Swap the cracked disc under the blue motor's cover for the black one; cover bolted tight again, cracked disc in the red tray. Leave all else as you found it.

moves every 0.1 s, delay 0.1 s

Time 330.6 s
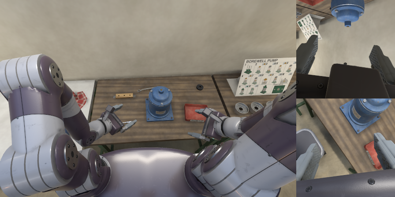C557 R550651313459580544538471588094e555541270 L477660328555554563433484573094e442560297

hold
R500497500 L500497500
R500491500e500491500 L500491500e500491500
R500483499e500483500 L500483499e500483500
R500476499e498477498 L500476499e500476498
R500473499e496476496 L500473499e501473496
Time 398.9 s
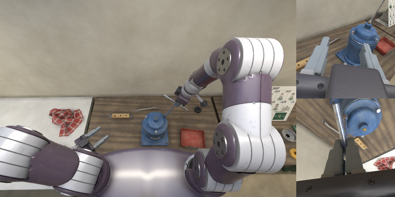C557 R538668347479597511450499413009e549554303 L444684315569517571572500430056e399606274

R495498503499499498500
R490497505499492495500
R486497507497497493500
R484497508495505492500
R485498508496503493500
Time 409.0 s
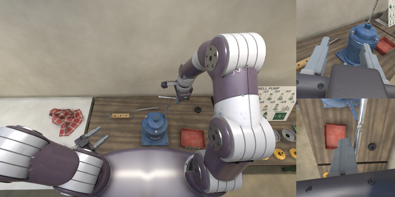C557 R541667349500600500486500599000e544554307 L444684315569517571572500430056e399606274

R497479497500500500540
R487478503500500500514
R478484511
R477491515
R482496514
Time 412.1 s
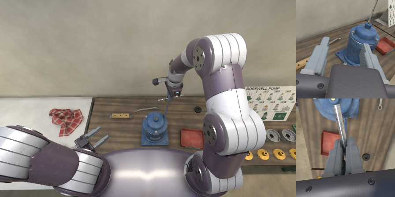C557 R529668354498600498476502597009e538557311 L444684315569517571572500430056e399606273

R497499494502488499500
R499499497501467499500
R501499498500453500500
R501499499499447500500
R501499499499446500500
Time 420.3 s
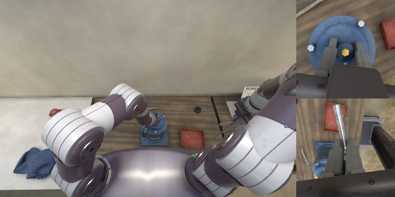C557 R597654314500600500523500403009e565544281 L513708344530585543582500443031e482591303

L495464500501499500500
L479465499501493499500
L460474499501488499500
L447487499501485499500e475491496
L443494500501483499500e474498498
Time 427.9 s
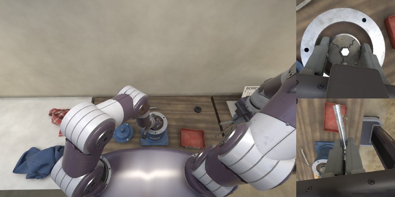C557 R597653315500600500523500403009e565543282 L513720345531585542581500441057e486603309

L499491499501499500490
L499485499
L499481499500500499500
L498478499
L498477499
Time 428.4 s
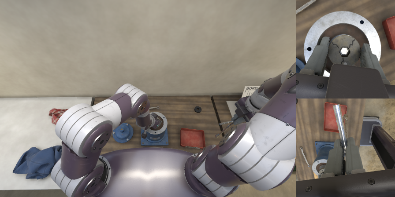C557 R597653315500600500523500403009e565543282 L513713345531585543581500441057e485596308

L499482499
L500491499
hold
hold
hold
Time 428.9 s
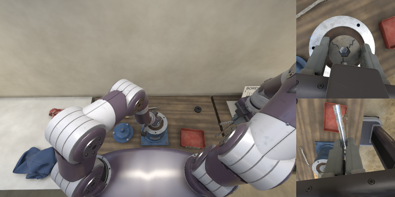C557 R597653315500600500523500403009e565543282 L513708345531585543581500441057e484591307

hold
B500500499
B501497493
B503491482
B505483468
B507477455
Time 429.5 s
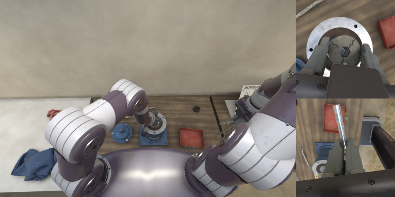C557 R598652315500600500523500403009e567543282 L514708345532585543581499441057e486592307

B508472444
B508467435
B509463428
B510461423
B510461422
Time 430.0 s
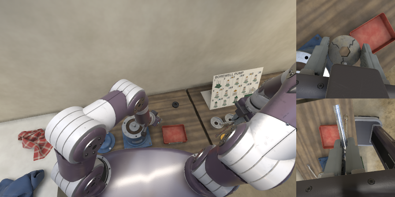C557 R598653314500600500523500403009e569543280 L513708345531585542581500441057e488591307

B509461422
B509463426
B509466432
B508470440
B507475450
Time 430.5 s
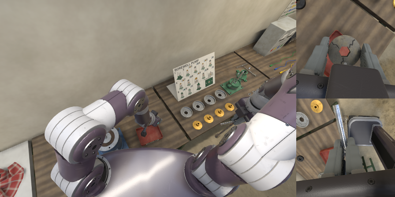C557 R597653314499600500523500403009e566543280 L512708344531585543581500441057e486591307

B505481462
B504488475
B502494488
hold
hold
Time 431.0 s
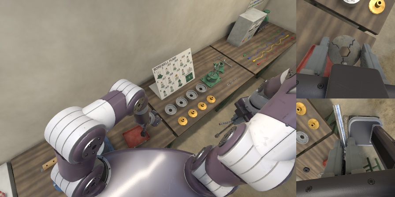C557 R596653315500600500523500403009e564542281 L512708345531585543581500441057e483591307

hold
hold
hold
L492509497500498500500
L481520495500496500500
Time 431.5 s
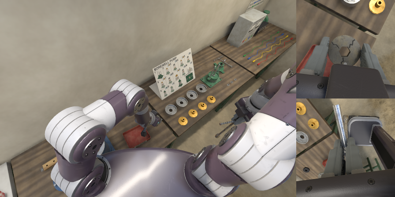C557 R597653315500600500523500403009e565543282 L513708345531585543581500441057e484593307

L471531493500493500500
L465537491500492500500
L464540490501491500500
L464542490501491500500
L463542490501491500500
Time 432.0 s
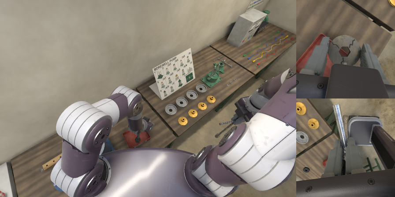C557 R597653315500600500523500403009e566543282 L498726341526585546588500452057e480611312

L463542490500491500500
L463541490500491500500
L465541490500491501500
L474543493500493501500
L485543496
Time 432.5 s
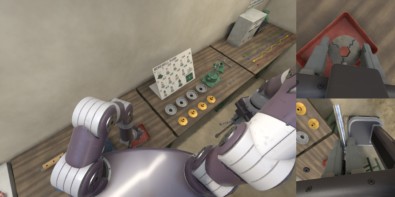C557 R598653315500600500523500403009e566543282 L480749337518585550594500466057e470633313

L493537497
L498528497
L500517498
L499509499
L499505499
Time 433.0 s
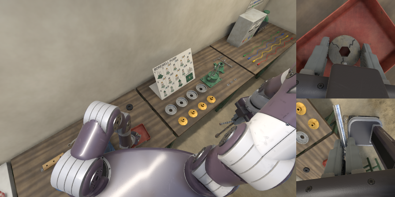C557 R598653315500600500523500403009e566543282 L478765337517585550595500468057e468647311

L499504499
hold
hold
hold
L499502499500500500523
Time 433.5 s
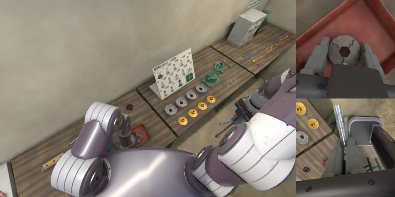C557 R598653315500600500523500403009e566543282 L478766337517585550595500468057e468648311

hold
hold
hold
L499497499
L499489497
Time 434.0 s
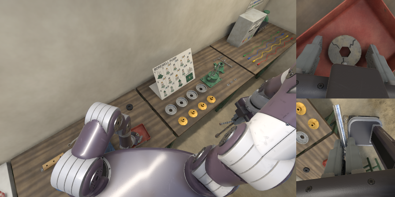C557 R598653315500600500523500403009e566543282 L478766337517585550595500468080e468648311

L499479496
L498473495
L497472497500499500500
L493475509500497500500
L489480523500495500500
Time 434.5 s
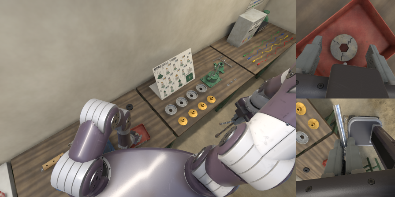C557 R598653315500600500523500403009e566543282 L477756335517585550595500468080e469638312

R498498499 L485489537500492500500
L483496547500490500500
L481500551500490500500
L481500551500490500500
L482499550501490500500
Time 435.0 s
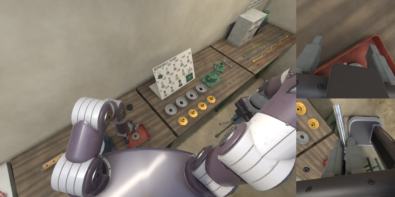C557 R597653315500600500523500403009e566543282 L470751355510585552598500481080e463633319

L482499550501490500500
L483499548500490500500
L483499546500490500500
L487499537500493500500
L490499526500495500500
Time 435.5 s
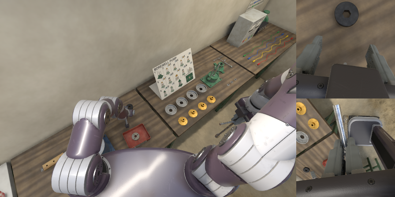C557 R597653314500600500523500403009e566543281 L462752382501585553600500499080e458638325

L495498513
L498498504
hold
hold
hold
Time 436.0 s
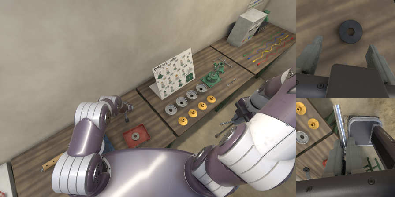C557 R597653314500600500523500403009e566543281 L459752389498585553600500504080e457641327

hold
hold
L500500499
hold
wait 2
L503507507
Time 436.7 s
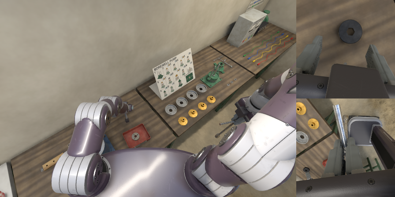C557 R597653314500600500523500403009e566543281 L459752389498585553600500504080e457641327

L507516515
L507522518500499500500
L504522517
L502518512501500500500
L500509505
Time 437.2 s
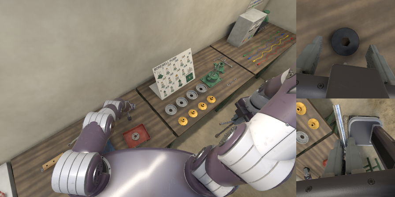C557 R597653314500600500523500403009e566543281 L462761396498585552600500505080e459652329

hold
hold
hold
hold
hold
R499501499 L499498500
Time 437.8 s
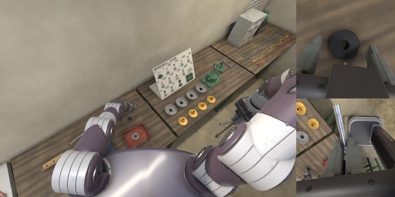C557 R597653314500600500523500403009e566543281 L462763398498585553600500504080e459656328

R499506498e499508500 Le501497503
R499511498e499514499 Le501496505
R499514498e500514501 Le501497504
R499511499e502510503 Le501498502
R499506499e502505502 Le501499501
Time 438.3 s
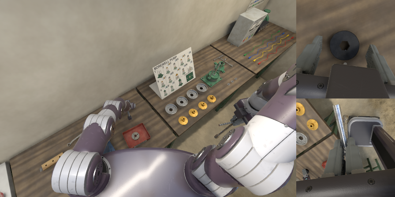C557 R598656314500600500523500403009e566545282 L462760398498585553600500504080e459653330

R499501499e498506498
R499503498e498508498 L499499498
R499503498e499507499
R499502499e500504500
hold
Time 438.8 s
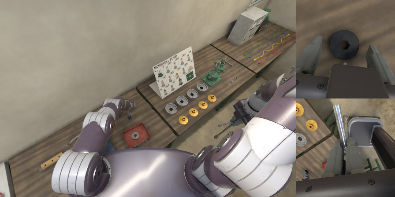C557 R598656314500600500523500403009e566546281 L462758398498585553600500504080e459650330

hold
hold
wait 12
Re500501500 Le499504494
hold
hold
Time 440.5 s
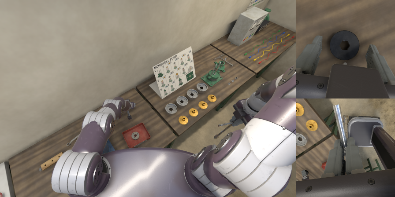C557 R598657314500600500523500403009e566547281 L462759398498585553600500504080e459652329

hold
hold
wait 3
L499503503e500510495
L499507506e498526485
L499509506e498524488
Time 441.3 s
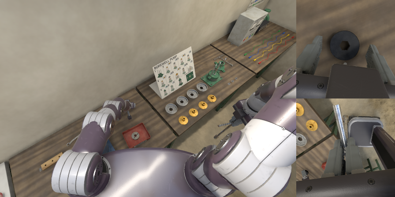C557 R597657314500600500523500403009e565547281 L462759398497585553600500504080e459653328

Re501498503 L500508505e499518494
Re502496503 L500506502e499510500
Le500501500
hold
hold
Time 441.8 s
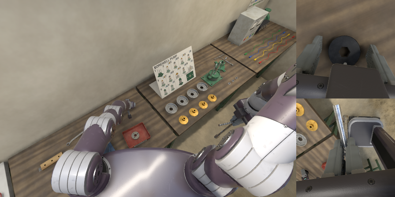C557 R597656314500600500523500403009e566545282 L462761400498585553600500504080e458659325

L499499498500500500460
L499499499500500500460
L499499499501500500460
L500499499501500500460
L500497498500500500490
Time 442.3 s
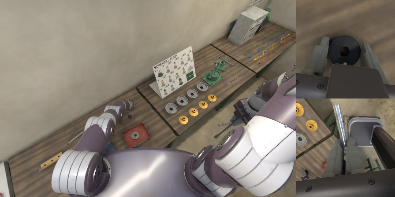C557 R597656314500600500523500403009e566545282 L462761401497585553600500504057e458659325

L500488498500500500490
L502477497500501500490
L510472489500505500500
L519473479500509500500
L526473470500511500500
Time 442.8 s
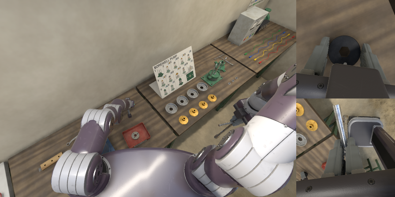C557 R598656314500600500523500403009e566545281 L464754399499585553600500502057e459652323

L530472466499512499500
L527477470499511500500
L518485480499507500500
L511490487500505500500
L509491490500504499500
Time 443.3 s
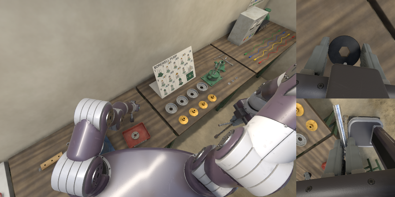C557 R597656315500600500523500403009e566545282 L476742385508585552599501484057e462640312

L508492489500503500500
L508491488500503500500
L508491488501503500500
L513487484501505499500
Re499502499 L522479475501508499500e507473489
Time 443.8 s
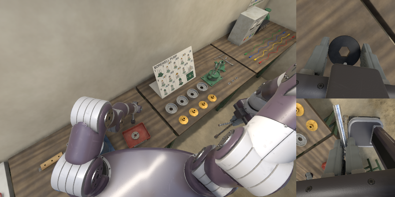C557 R597656314500600500523500403009e565546281 L481737379511585551597501478057e464633307

L529472467501510499500
Re502496503 L533468464501511499500e518448503
L532469460502512499500e520446506
L531468460504512497500
L534467456506513496500
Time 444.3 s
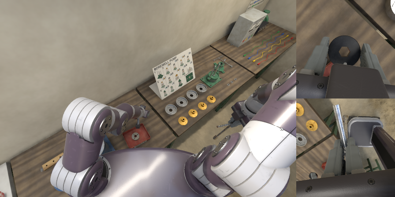C557 R597661315500600500523500403009e566550283 L496730364516589544593502462057e471618303

Re497503497 L532466458508513493500e521451500
L537469457506515490500
L543466457501515490500
L525479472499508496500
L508493491499503499500
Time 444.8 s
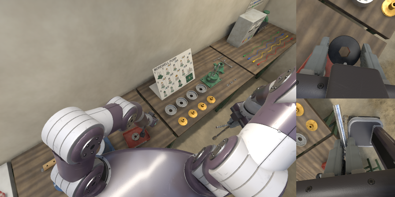C557 R597662315500600500523500403009e566552282 L511716346529585545584500445057e479603299

hold
hold
hold
hold
hold
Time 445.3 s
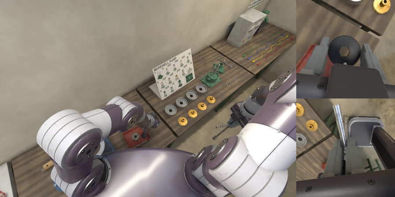C557 R597662315500600500523500403009e566552281 L512716345530585544583499444057e479602298

B499503506
B497508517
B494515531
B492521544
B489527556
